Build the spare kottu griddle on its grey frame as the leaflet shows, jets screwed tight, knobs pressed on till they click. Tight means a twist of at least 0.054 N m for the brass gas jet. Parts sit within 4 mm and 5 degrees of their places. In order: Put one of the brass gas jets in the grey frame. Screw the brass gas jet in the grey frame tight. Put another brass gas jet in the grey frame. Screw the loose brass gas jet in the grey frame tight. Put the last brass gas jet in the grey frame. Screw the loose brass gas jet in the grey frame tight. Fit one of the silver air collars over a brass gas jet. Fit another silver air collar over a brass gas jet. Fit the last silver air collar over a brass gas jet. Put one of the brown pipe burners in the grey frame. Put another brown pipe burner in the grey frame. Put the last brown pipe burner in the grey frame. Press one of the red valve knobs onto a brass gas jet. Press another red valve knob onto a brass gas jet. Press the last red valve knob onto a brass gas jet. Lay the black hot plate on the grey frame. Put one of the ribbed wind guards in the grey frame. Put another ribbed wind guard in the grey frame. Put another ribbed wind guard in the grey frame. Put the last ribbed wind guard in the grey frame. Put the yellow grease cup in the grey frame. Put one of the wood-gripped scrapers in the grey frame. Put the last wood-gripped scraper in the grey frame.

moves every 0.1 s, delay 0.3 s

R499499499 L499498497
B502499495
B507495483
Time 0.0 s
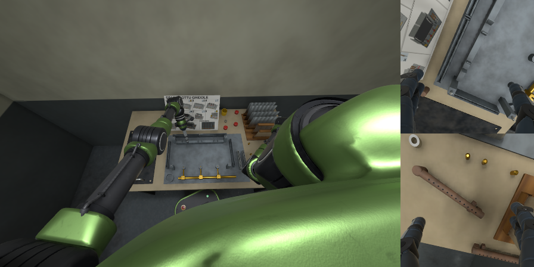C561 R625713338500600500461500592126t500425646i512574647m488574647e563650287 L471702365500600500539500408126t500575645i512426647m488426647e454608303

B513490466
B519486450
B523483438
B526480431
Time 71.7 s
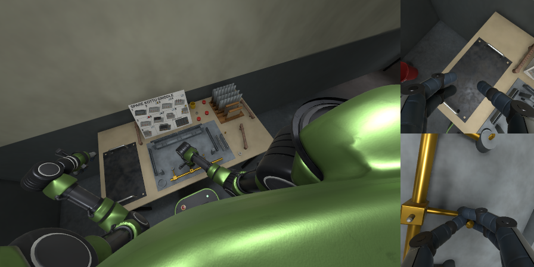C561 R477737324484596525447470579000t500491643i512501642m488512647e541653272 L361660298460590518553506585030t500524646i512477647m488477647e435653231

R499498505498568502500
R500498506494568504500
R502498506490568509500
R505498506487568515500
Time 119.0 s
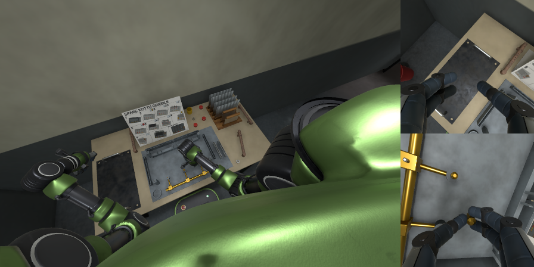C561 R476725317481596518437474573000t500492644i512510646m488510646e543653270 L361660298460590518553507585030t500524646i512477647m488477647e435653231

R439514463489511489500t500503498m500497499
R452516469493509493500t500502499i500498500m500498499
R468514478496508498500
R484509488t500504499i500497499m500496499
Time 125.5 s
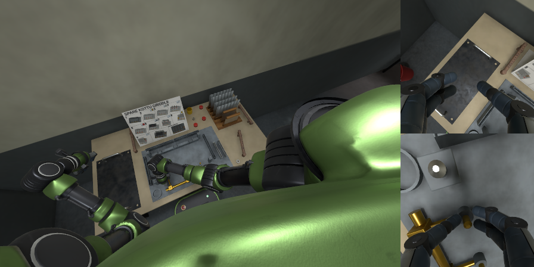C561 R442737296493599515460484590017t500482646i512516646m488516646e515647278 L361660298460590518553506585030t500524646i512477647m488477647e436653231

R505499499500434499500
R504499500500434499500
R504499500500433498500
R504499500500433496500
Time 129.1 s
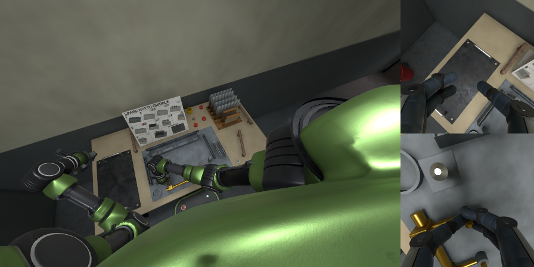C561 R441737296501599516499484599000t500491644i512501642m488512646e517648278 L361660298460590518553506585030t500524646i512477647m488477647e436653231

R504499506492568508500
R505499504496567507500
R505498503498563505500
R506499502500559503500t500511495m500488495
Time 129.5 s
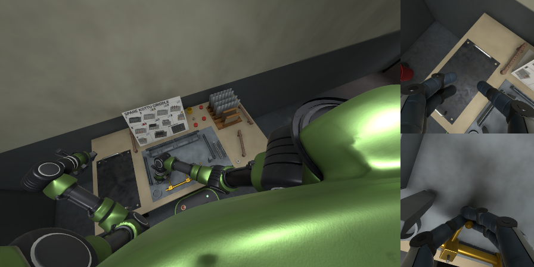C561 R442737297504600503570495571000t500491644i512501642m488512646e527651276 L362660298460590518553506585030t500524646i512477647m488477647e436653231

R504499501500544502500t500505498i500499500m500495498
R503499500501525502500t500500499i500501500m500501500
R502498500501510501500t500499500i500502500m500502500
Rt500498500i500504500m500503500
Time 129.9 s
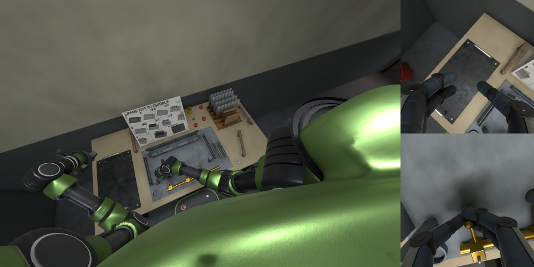C561 R443737298501600500600499506000t500489644i512501642m488512646e536653272 L361660298460590518553506585030t500524646i512477647m488477647e436653231

Rt500498500
hold
Rm500499500
Ri500503501m500499500
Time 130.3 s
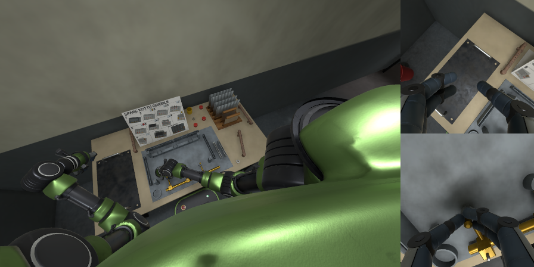C561 R442737298501600500600499501005t500487645i512504642m488515646e537653271 L361660298460590518553506585030t500524646i512477647m488477647e436653231

Rt500499500i500507502m500500501
Rt500498501i500508503m500501500
Rt500498501i500507503
Rt500498501i500505503
hold
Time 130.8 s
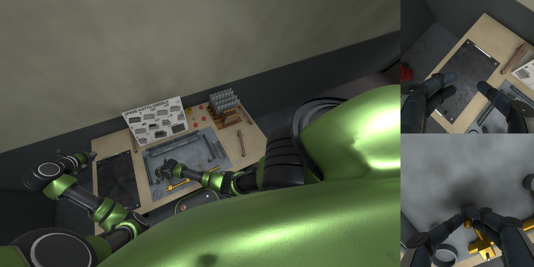C561 R442737298501600500600499501010t500485645i512510644m488515647e537653271 L361660298460590518553506585030t500524646i512477647m488477647e436653231

Ri500502501
R501500499500487500500
R501500499500469501500i500501500
R499500499500452500500
R497499498500442499500
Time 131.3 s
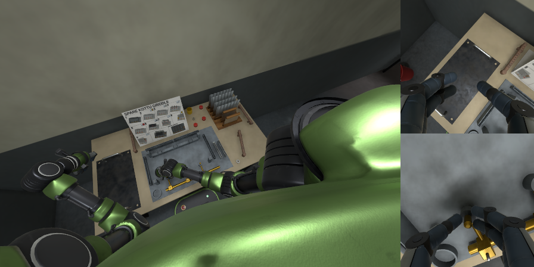C561 R442737298501600500600499501014t500484645i512515647m488515646e537653271 L361660298460590518553506585030t500524646i512477647m488477647e436653231

R496499497502437497500
R497499496505434494500
R498499496508433494500
R499499495509433495500
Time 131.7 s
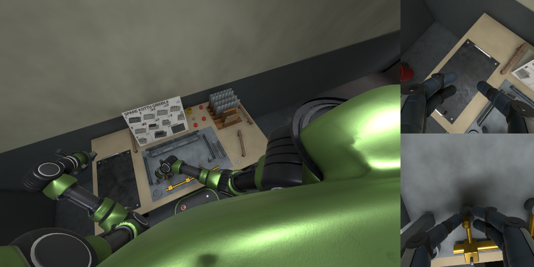C561 R442737298502600502585498553015t500484645i512515647m488515646e530652275 L361660298460590518553506585030t500524646i512477647m488477647e435653231

R501499495508433497500
R502499495505433499500
R503498496502433500500
R504499497500434499500
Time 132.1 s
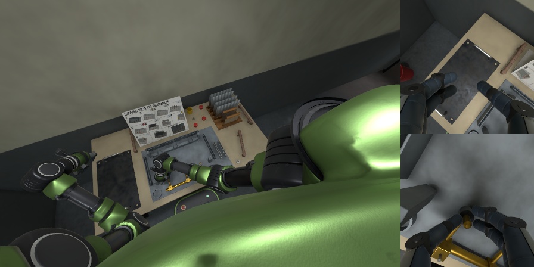C561 R441737296502599513522487597015t500484645i512515647m488515646e519649278 L361660297460590518553506585030t500524646i512477647m488477647e436653231

R503499498500434499500
R504500498500434499500
R504499498500434500500
R505499498500434499500
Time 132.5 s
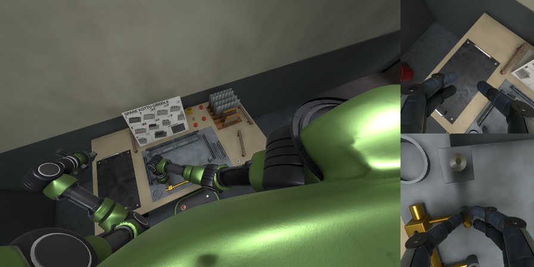C561 R442737295491599514447484583015t500484645i512515647m488515646e514647278 L361660298460590518553506585030t500524646i512477647m488477647e436653231

R505499499501433499500
R504499500501433498500
R504499501502433496500
R503499501504434492500
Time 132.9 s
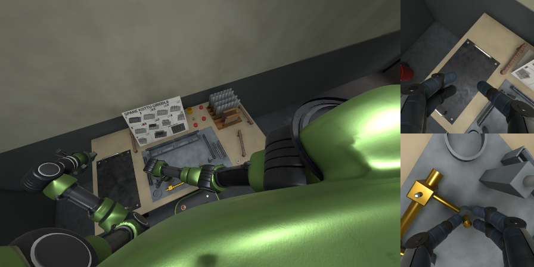C561 R443737295484599503404484522015t500484645i512515647m488515646e512647276 L361660297460590518553506585030t500524646i512477647m488477647e436653231

R503499501506434490500
R502499500508434491500
R503499501508434494500
R503500502506433498500
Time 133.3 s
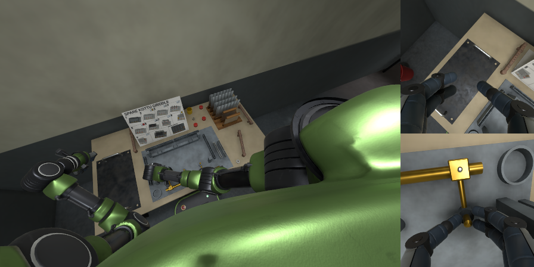C561 R444737295491599495416489447015t500484645i512515647m488515646e513647274 L361660298460590518553506585030t500524646i512477647m488477647e436653231

R503500502503441500500t500505500i500495500m500496500
R503499501501461500500
Rm500496500
R501499500t500503499i500498499m500498499
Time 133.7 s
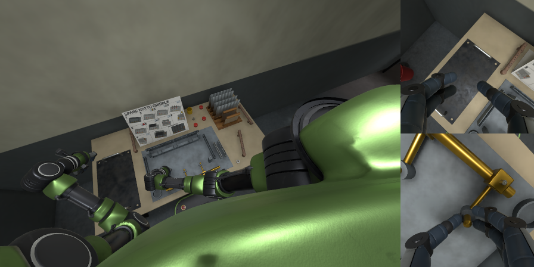C561 R444737296500600500478500402014t500484645i512515647m488515646e522650270 L362660298460590518553506585030t500524646i512477647m488477647e436653231

Rt500508496i500494497m500493497
Rt500514493i500490495m500489495
R501500499500509501500t500514493i500490496m500488495
R500499497500529501500t500514494i500493497m500487495
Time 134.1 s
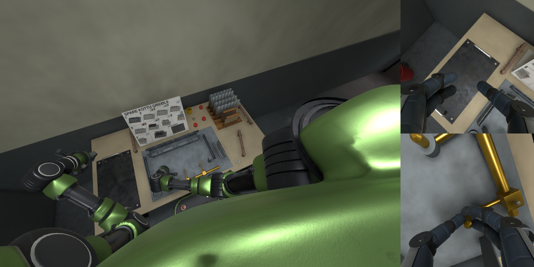C561 R444737296501600500503500400006t500488645i512510646m488513647e525651270 L361660298460590518553506585030t500524646i512477647m488477647e436653231

R500499496499549501500m500486495
R499499496497561502500
R499499497494566503500
R499499497492567506500t500512494
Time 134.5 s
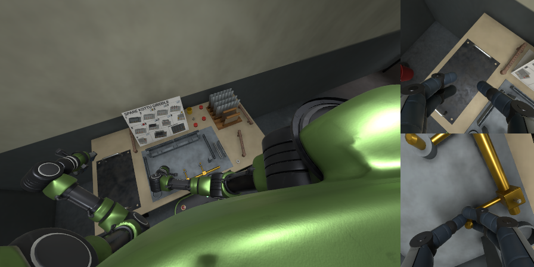C561 R444737296500600500485500401000t500491644i512501642m488512646e520650270 L361660297460590518553507585030t500524646i512477647m488477647e436653231

R499498497492567508500
R498498498495567508500t500511495i500499500m500487494
R497498498498567506500
R496498499499567503500
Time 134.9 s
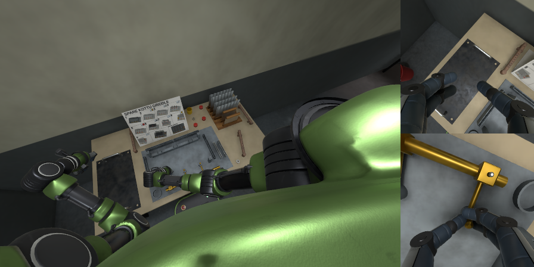C561 R444737295493600496421492439000t500491644i512501642m488512647e513647274 L361660298460590518553506585030t500524646i512477647m488477647e436653231

R496498499499567502500
R496498500499568501500t500509496i500499500
R496498502500568501500
R496498503500568500500
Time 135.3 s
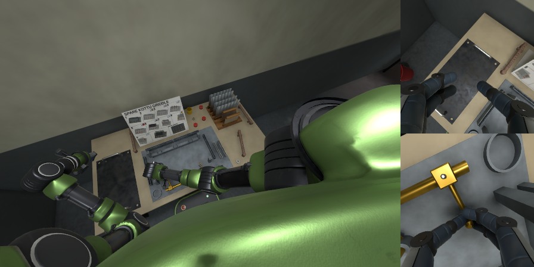C561 R443737295485599503402484512000t500491644i512501643m488513647e512646277 L361660298460590518553506585030t500524646i512477647m488477647e435653231

R497498503499567500500i500500499
R498499504499567501500m500488495
R499499504499567501500
R500498505497568501500t500511495i500498500m500486494
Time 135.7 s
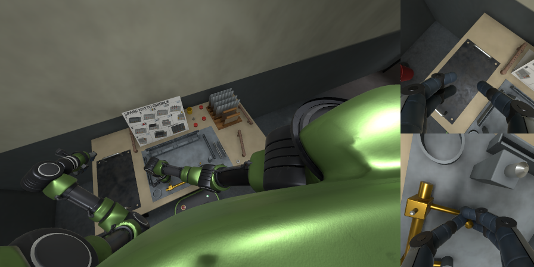C561 R442737295491599513440484578000t500490644i512501643m488512646e514647278 L361660298460590518553506585030t500524646i512477647m488477647e436653231

R501498505494568502500t500512495
R503498506491568504500i500498499m500485493
R504499505490567506500
R505499504492567507500t500511496m500487494
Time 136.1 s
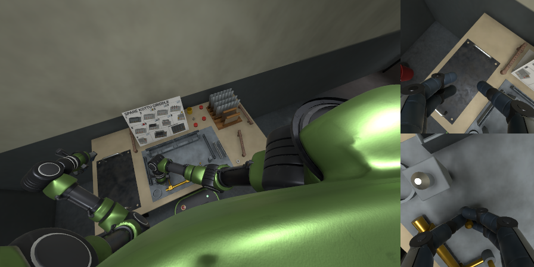C561 R441737296502599514512485598000t500490644i512501642m488512647e520649278 L362660298460590518553506585030t500524646i512477647m488477647e436653231

R506499503495566506500i500500501
R506499502498563504500t500510496
R506499500500558503500t500508496m500490496
R504499499500541502500t500503498i500500499m500496498
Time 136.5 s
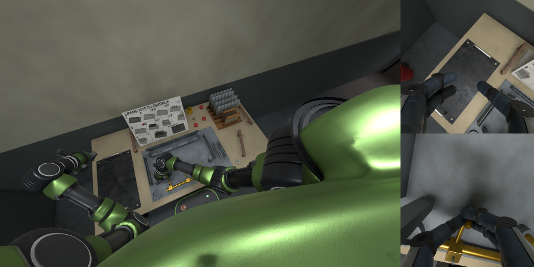C561 R442737297503600502579497561000t500490644i512500642m488512646e531652274 L362660298460590518553506585030t500524646i512477647m488477647e436653231

R503499499t500499500m500501500
Rt500499500i500502499m500502500
Rt500498500i500504500m500503500
Rt500498500m500503500
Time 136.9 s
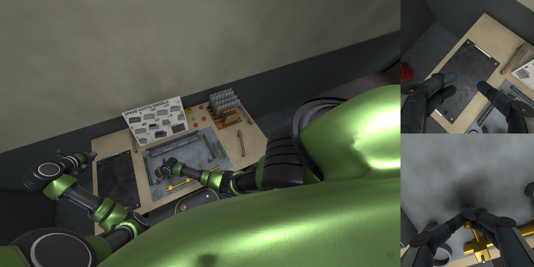C561 R443737298500600500600500505001t500489645i512500642m488512646e537653271 L361660298460590518553506585030t500524646i512477647m488477647e436653231

Rm500502500
Rm500501500
Rm500499500
hold
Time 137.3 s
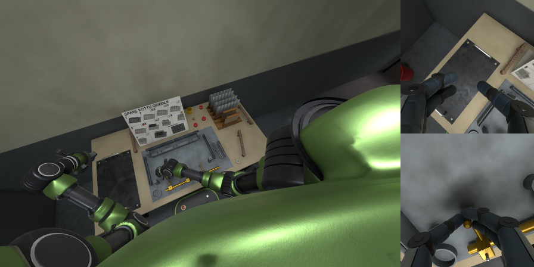C561 R443737298500600500600500502007t500486645i512504642m488515646e538653271 L361660298460590518553506585030t500524646i512477647m488477647e436653231

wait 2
R501499499501497500500
R501499499501482500500
R499499499501465500500
R498499499500449499500
R497499498501440497500
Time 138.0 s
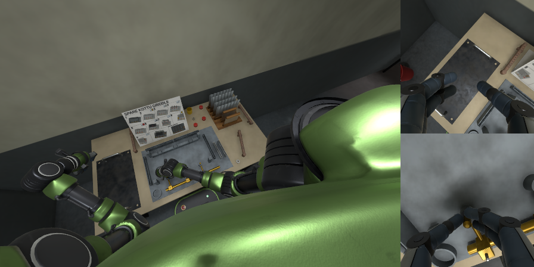C561 R443737298500600501600500507007t500485645i512504642m488515646e537653271 L361660298460590518553506585030t500524646i512477647m488477647e436653231

R497499497503435495500t500500499
R497499496507434494500
R498499495509434494500
R500499495509434496500
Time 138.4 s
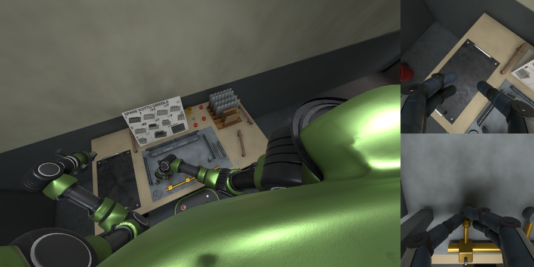C561 R442737297503600503575496566007t500485645i512504642m488515646e529651275 L361660298460590518553506585030t500524646i512477647m488477647e436653231

R501498495506433497500
R502499496503433499500t500500501i500505502m500501500
R503499497501433499500
R504499497500434499500t500499501i500507503
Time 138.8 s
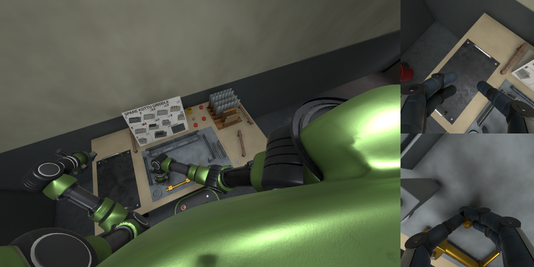C561 R442737296500599516507484599007t500485644i512504642m488515646e519649278 L361660297460590518553506585030t500524646i512477647m488477647e436653231

R504499497500434499500
R504499498500434499500
R504499498500434499500i500503501
R505499499500434499500
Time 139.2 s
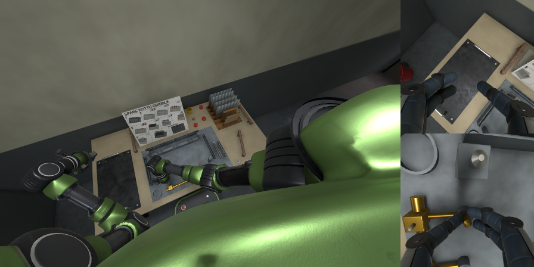C561 R442737295489599513435483574011t500484645i512511645m488515646e514647278 L361660297460590518553506585030t500524646i512477647m488477647e436653231

R504499500500434498500i500502501
R504499500500433497500t500499500i500502501
R503499500502433494500
R504499500505433491500i500502500
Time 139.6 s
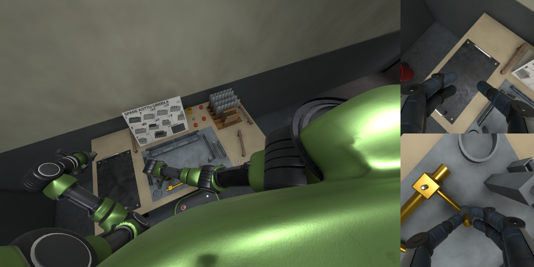C561 R443737295484599501401484507013t500484645i512513646m488515646e512647276 L361660298460590518553506585030t500524646i512477647m488477647e436653231

R503500501507434491500
R503500501508434492500i500501500
R502499501507434495500
R503499502505434498500
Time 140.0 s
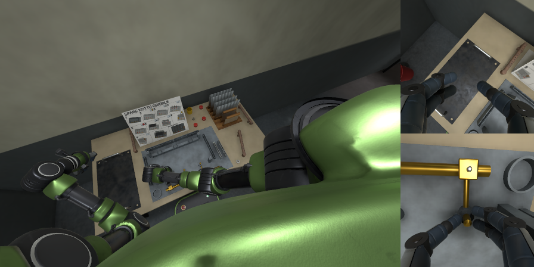C561 R444737295494600496425493434015t500483645i512515646m488515646e513647273 L361660297460590518553506585030t500524646i512477647m488477647e436653231

R503499502502447500500t500505500i500496500m500495500
R503499501501468501500
R501499500i500496500
Rt500501499i500500499m500499499
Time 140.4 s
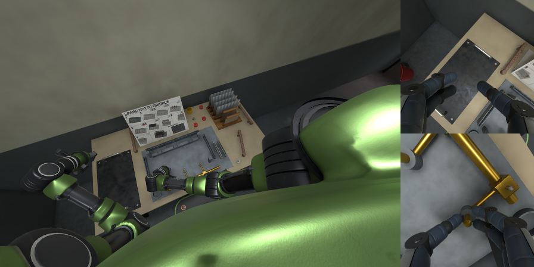C561 R444737296501600500491500400014t500484645i512515646m488515646e523650270 L361660298460590518553506585030t500524646i512477647m488477647e436653231

Rt500505497i500497498m500495497
Rt500510495i500493497m500491496
Rt500512494i500491497m500489496
hold
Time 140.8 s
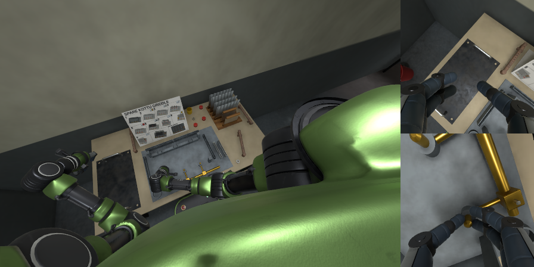C561 R444737296500600501502501400007t500488645i512511645m488513646e525651270 L361660298460590518553506585030t500524646i512477647m488477647e436653231

R501499498500514500500t500509496i500497499m500490496
R500499497500535500500t500503499i500503501m500494498
R500499496498554501500i500504502
R499499497496563502500t500504499
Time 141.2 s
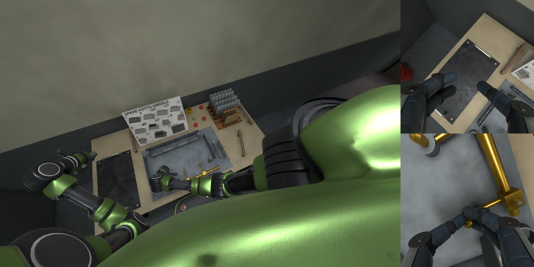C561 R444737296500600500499500400001t500490643i512503643m488512646e525651270 L361660297460590518553507585030t500524646i512477647m488477647e436653231

R500499498494566505500t500507497i500501500m500493497
R500499498492567507500t500509496i500498499m500492497
R500499498493567509500t500511495i500496498m500491496
R499499498495567508500t500512495i500496498m500489496
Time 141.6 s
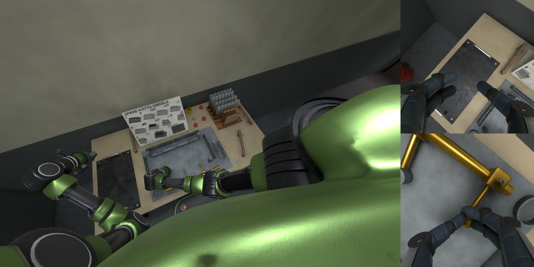C561 R444737295496600498437496422004t500488644i512507644m488512646e514648272 L361660298460590518553506585030t500524646i512477647m488477647e436653231

R498499498498567505500t500512495i500495498m500488495
R497498499499567503500i500497499m500487495
R496498499499567501500m500486494
R496498500499567501500t500511495
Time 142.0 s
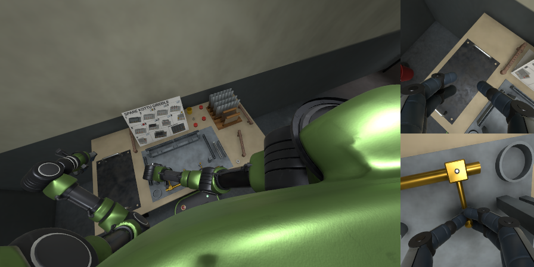C561 R443737295485599499402485489000t500491643i512503642m488512646e513647275 L361660297460590518553507585030t500524646i512477647m488477647e436653231

R496498501499567500500i500498499m500485494
R496498502500568501500
R497498503500568501500
R498499504500568501500i500499500
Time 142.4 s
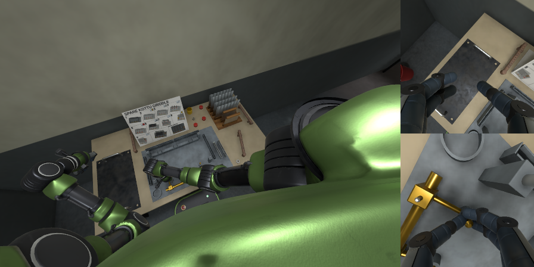C561 R442737295488599511423484562000t500491643i512502642m488512646e513646278 L361660298460590518553506585030t500524646i512477647m488477647e436653231

R499499505498567501500
R500499505496567501500
R501498505493567503500
R503498506490568506500
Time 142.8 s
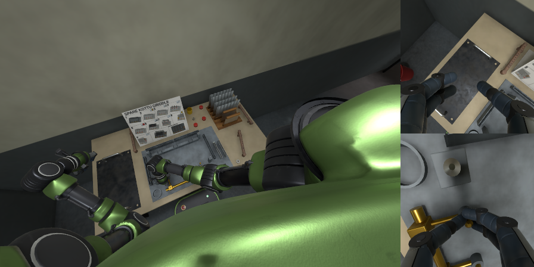C561 R441737296499599516490484598000t500490643i512501642m488512646e517648278 L361660298460590518553506585030t500524646i512477647m488477647e436653231

R504499505491568508500
R505499505493567508500
R506499503497565506500
R506499502499561504500
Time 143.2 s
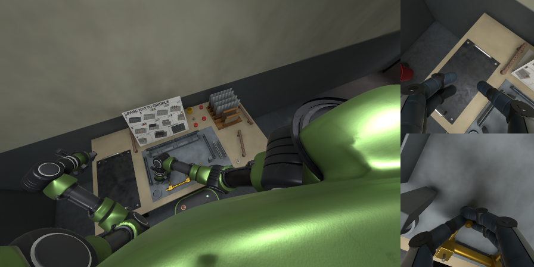C561 R442737297504600505563494577000t500490644i512501642m488511646e526651276 L362660298460590518553506585030t500524646i512477647m488477647e436653231

R505499501500553502500t500508497m500491497
R503499500500535502500t500503499m500498499
Rt500499500i500501500m500502500
R502499500501505501500t500498500i500503501m500503500
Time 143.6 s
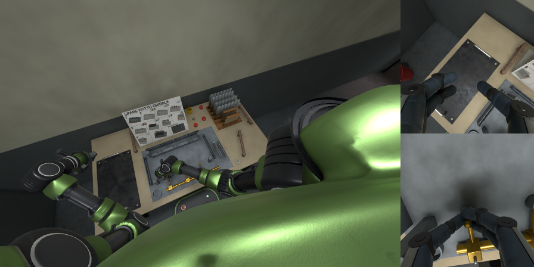C561 R443737298501600500599499516000t500489644i512501642m488511646e536653272 L361660298460590518553506585030t500524646i512477647m488477647e436653231

Ri500504501
Rt500499499i500503500m500502500
hold
hold
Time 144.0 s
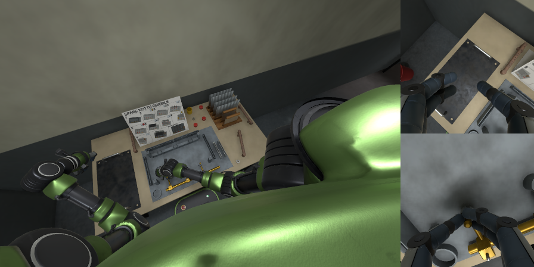C561 R443737298500600500600500501005t500487645i512503643m488514647e537653271 L361660298460590518553506585030t500524646i512477647m488477647e436653231

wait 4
R502499499
hold
hold
hold
R500500499500482500500
R499500499500464500500
R497500498500447499500t500501500
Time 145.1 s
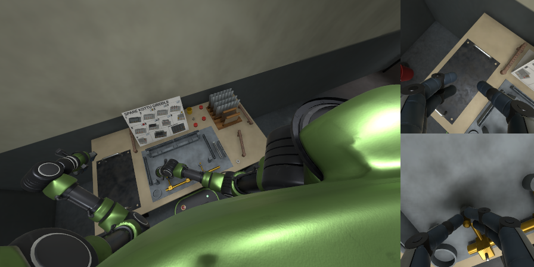C561 R443737298500600500600500501007t500486644i512504642m488515647e538653271 L361660298460590518553506585030t500524646i512477647m488477647e436653231

R497500497501439498500
R497499496503435496500
R497499496506434494500
R498498495509434494500
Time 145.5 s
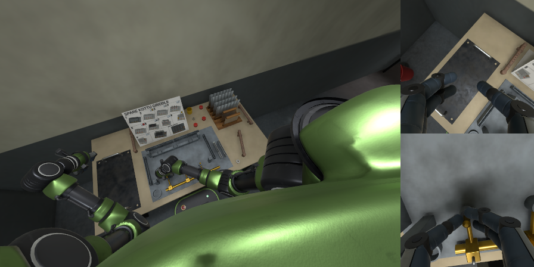C561 R442737297501600502587498550007t500485644i512504642m488515647e532652274 L361660298460590518553506585030t500524646i512477647m488477647e436653231

R500499495509434495500t500501500
R501499495507433498500
R502499496503433499500
R503499497501433499500
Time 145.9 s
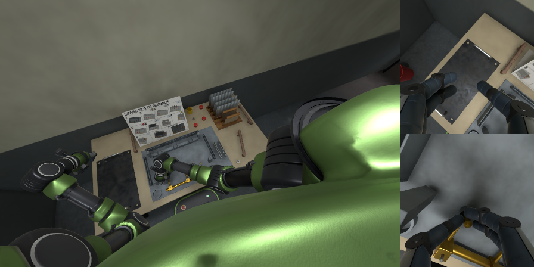C561 R441737296502599513526487596006t500486644i512504642m488515647e521649277 L361660297460590518553506585030t500524646i512477647m488477647e436653231

R504499497500434499500
R504499497500434499500
R504499498500434500500
R504499499500434499500t500500499
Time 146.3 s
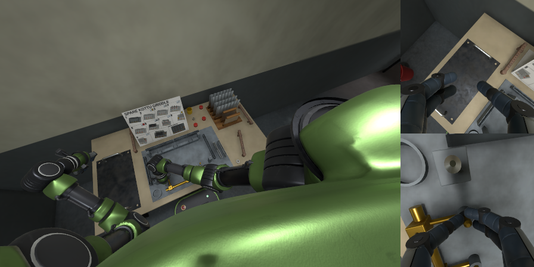C561 R442737295492599514450484585006t500486644i512504642m488515647e514647278 L361660298460590518553506585030t500524646i512477647m488477647e436653231

R505499499500434499500
R504499500500434498500
R504499500500433498500
R504499501502433495500t500500501
